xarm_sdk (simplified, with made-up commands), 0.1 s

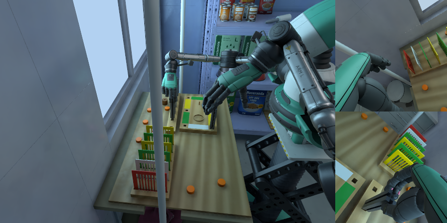R 544 -205 174, 1 0 -100, -5 100 0, 19, tips 15 29 124, 24 63 126, 6 63 125, -10 40 61, -21 40 55. L 349 199 418, 0 0 -100, -98 -18 0, 96, tips 15 12 123, 21 -106 124, 4 -106 125, -13 -107 122, -28 -104 102. Base. Camera 454 707 754, 11 -80 -59, -99 -12 -1
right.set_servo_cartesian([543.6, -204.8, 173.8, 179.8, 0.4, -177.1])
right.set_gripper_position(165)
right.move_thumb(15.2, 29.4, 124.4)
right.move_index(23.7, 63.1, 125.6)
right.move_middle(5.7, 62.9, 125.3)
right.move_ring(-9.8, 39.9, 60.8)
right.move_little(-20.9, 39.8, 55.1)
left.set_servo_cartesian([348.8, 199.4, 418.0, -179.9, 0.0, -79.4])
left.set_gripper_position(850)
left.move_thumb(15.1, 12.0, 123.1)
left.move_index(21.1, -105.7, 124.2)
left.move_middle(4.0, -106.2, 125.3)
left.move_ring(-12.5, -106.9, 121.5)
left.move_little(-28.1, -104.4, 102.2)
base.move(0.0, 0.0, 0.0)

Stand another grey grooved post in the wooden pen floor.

right.set_servo_cartesian([517.1, -187.7, 185.4, 180.2, -0.3, -179.6])
right.set_gripper_position(32)
right.move_thumb(16.2, 45.7, 119.8)
right.move_index(22.4, 53.5, 122.6)
right.move_middle(5.4, 54.5, 122.1)
right.move_ring(-9.8, 39.9, 58.7)
right.move_little(-20.9, 39.2, 54.4)
left.set_servo_cartesian([348.7, 199.5, 418.0, -179.9, 0.0, -79.4])
